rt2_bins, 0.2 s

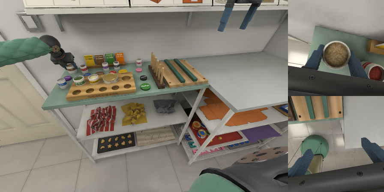R 505 -542 309, 0 0 -100, 0 -100 0, 110. L 968 209 35, 50 -7 -86, -14 -99 0, 52. Base. Camera 139 -30 398, 70 -25 -67, -34 -94 0

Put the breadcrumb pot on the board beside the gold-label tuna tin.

0 128 128 128 128 128 128 0 128 128 131 128 128 128 153 128 128 128
